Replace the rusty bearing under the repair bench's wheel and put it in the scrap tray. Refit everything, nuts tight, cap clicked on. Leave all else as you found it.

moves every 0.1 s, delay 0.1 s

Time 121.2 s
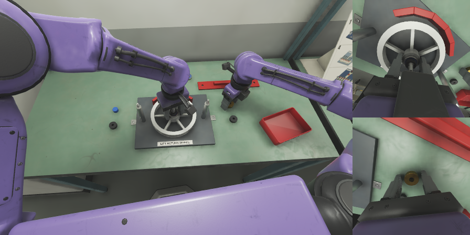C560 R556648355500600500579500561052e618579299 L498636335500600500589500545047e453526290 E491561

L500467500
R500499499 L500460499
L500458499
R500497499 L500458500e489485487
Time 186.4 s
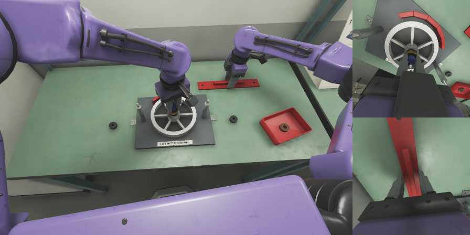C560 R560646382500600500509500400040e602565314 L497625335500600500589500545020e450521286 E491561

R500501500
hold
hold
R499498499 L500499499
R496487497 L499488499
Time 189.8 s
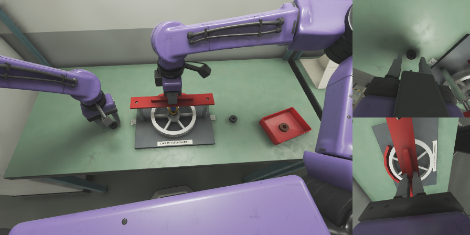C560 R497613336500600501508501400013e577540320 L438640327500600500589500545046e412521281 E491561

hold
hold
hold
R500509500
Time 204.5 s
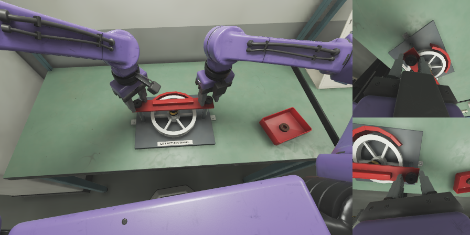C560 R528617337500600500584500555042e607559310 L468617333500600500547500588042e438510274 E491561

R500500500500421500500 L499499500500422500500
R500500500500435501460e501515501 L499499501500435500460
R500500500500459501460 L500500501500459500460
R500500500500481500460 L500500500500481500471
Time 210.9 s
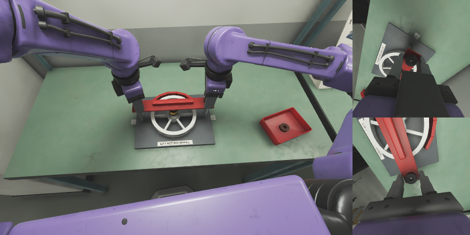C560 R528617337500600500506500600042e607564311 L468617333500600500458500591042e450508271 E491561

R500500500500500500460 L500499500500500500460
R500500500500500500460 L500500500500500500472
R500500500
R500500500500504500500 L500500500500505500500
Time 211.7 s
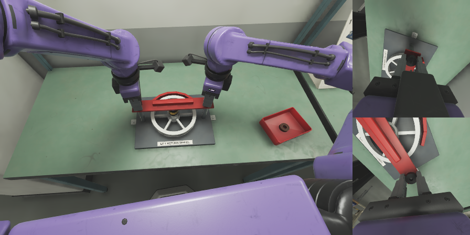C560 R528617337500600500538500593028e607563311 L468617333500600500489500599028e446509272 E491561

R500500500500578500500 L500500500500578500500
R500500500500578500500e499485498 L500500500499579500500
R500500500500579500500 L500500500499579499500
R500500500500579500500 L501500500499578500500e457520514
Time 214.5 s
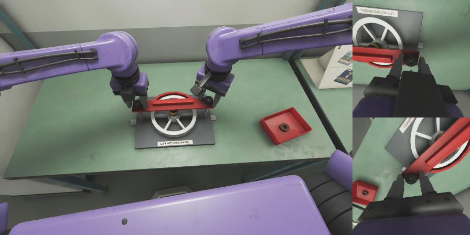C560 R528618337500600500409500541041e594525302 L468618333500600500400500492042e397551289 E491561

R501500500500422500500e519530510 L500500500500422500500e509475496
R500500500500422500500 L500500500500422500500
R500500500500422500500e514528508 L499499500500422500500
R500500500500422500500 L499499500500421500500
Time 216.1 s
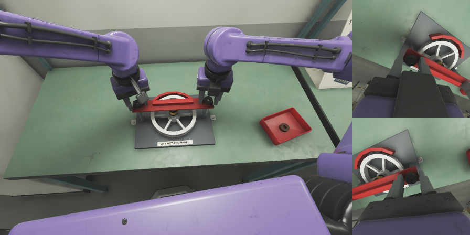C560 R528618337500600500600500502041e606555310 L468618333500600499587500549042e425515279 E491561

R500500500500421500500 L500499500500422500500
R500500500500425500460e502517501 L500499500500426500460e538489488
R500500499500446500460 L500500501500446500460
R500500500500471500472 L500500500500470500471
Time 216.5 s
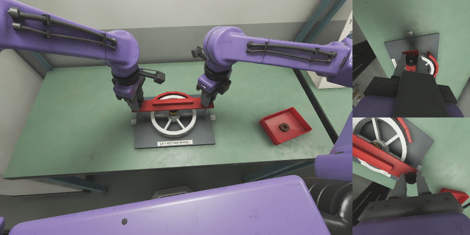C560 R527617337500600500557500582028e607561311 L468618333500600500511500599029e440509274 E491561

R500500500500489500500
R500500500500501500500 L500500500500501500500
R500500500500523500500 L500500500500524500500
R500501500500546500500 L500500500500547500500
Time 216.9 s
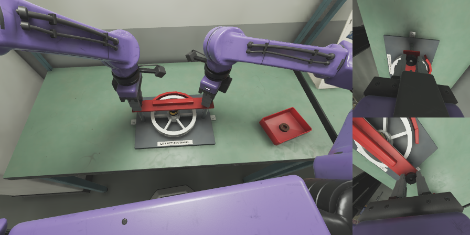C560 R528618337500600500551500586028e607562311 L468618333500600500504500600029e442509273 E491561

R500501500500564500500e500488498 L500500500500564500500e465509511
R500501500500572500500 L500500500500571500500
R500501500500574500500 L500500500500574500500
R500501500500574500500e499485497 L500500500500574499500e459519513
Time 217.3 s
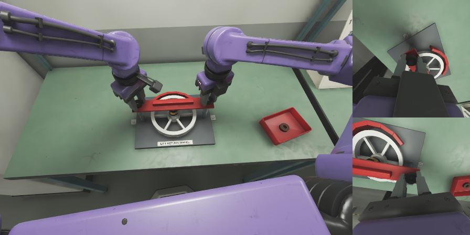C560 R528618337500600500597500523028e607557310 L468618333499600500575500566029e430513277 E491561

R500501500500574500500 L500500500499574499500
R500501500500574500500e498486497 L500500500499574500500e462524513
R500501500500575500500 L500500500499574500500
R500501500500575500500e497485497 L501500500500574500500
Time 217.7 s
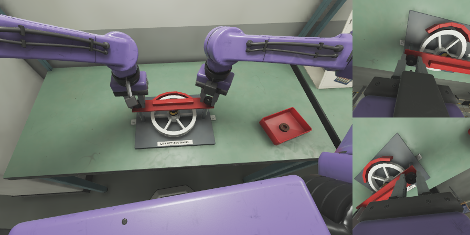C560 R528618337500600500582500442028e606551309 L468618333500600500599500488029e417520281 E491561

R500501500500575500500 L501500500500574500500
R500501500500574500500 L501500500500574500500e472529511
R500501500500574500500e495482497 L501500500499574500500
R500501500500575500500 L501500500499575500500
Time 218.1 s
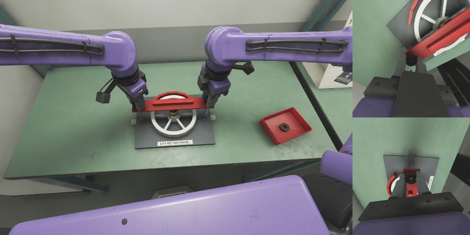C560 R528618337500600500510500401028e605546308 L468618333500600500556501417029e408529284 E491561

R500501500500575500500e493481496 L501500500499575500500
R500501500500575500500 L501500500499575500500
R500501500500574500500e491480495 L501500500499574500500e484529507
R500501500500574500500 L501500500499574500500
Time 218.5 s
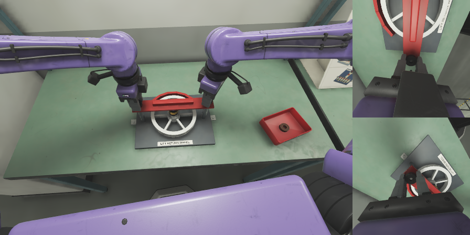C560 R528618337500600500440500420028e603541307 L467618333499600500485500401029e403536286 E491561

R500501500500574500500e489478494 L501500500499574500500
R500501500500575500500 L501500499499574500500
R500501500500575500500e485475492 L501500499499575500500e490528505
R500501500500572500500 L501501499500571500500
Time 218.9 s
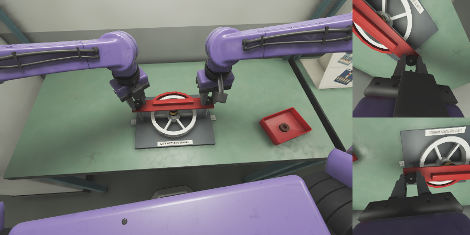C560 R528618337500600500400500491028e599533305 L468618333500600500416500445029e399544288 E491561

R500500500500553500500 L500501500500552499500
R500500501500530500500 L500501500500530499500
hold
hold
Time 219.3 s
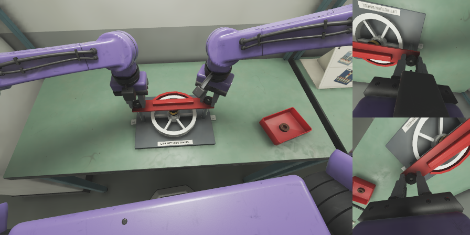C560 R528618337500600500410500544028e595526302 L468618333500600500400500496029e397551289 E491561

hold
hold
R500500500500516500500e498496498 L500501500500516500500
R500500500500529500500 L500501500500528500500
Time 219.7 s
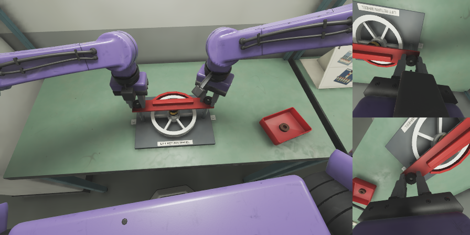C560 R528618337500600500412500547028e594526302 L468618333500600500400500501029e397551289 E491561

R500500500500528500500 L500501500500527500500
R500500500500518500500
L500500500500507500500
hold
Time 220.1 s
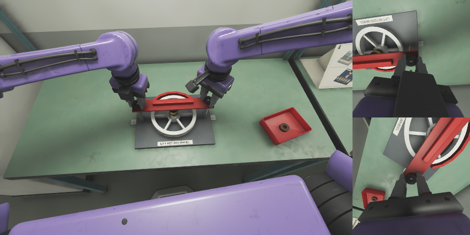C560 R528618337500600500426500567029e592523301 L468618333500600500403500523028e396553289 E491561

hold
hold
R500500500500501500517 L500500500500502500518
hold
hold
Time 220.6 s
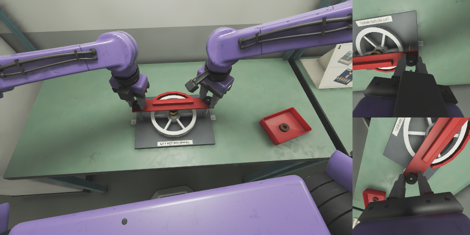C560 R528618337500600500426500568046e592523301 L468618333500600500403500524045e396553289 E491561

hold
R500493500 L500494500
R501483500e505497493 L500482499e500494498
R505472497e512495486 L495471494
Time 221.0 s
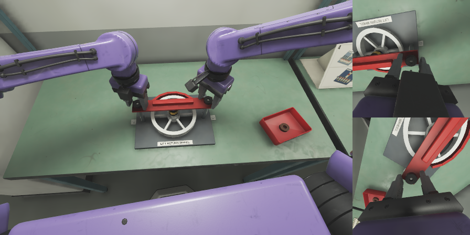C560 R528617337500600500427500568046e592522300 L468617333500600500403500525046e396553289 E491561

R514467492e520495478 L488464485
R525463484500500500540e530496468 L477462473500500500540
R536461477500500500540e544506461 L467461462500500500540
R543463473500500500540e554522461 L461463455500500500533
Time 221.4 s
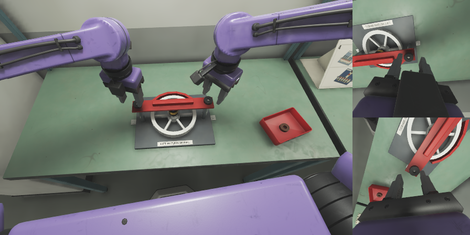C560 R533606334500600500427500568063e602522291 L463606327500600500403500525076e390547281 E491561

R544468473500500499515e556536465 L460468454
R540478476e549543473 L465479459499500501500
R533490481e538544482 L472491467
R523498488e526534489 L480499478
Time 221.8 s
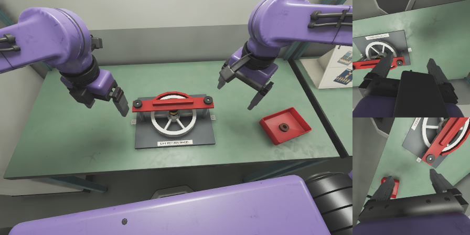C560 R545597327499600501427499568094e616531283 L452596315501600501403500525094e381546269 E491561

R513502494 L488502488
hold
R502501499
hold
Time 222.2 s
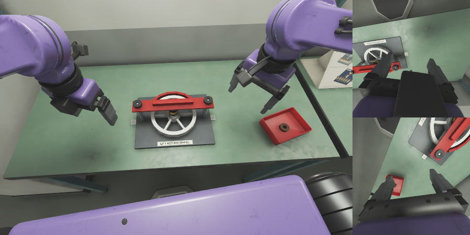C560 R551596324500600500427500568094e622540280 L447596309500600500403500525094e377547262 E491561

hold
hold
hold
hold
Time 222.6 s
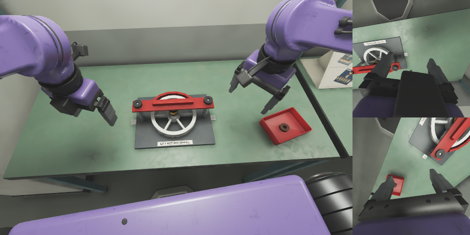C560 R551596324500600500427500568094e622540280 L447596309500600500403500525094e377547262 E491561

hold
hold
hold
hold
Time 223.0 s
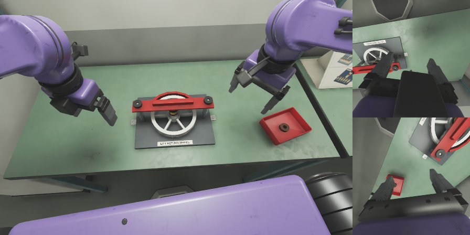C560 R551596324500600500427500568094e622539280 L447596309500600500403500525094e377547262 E491561

done
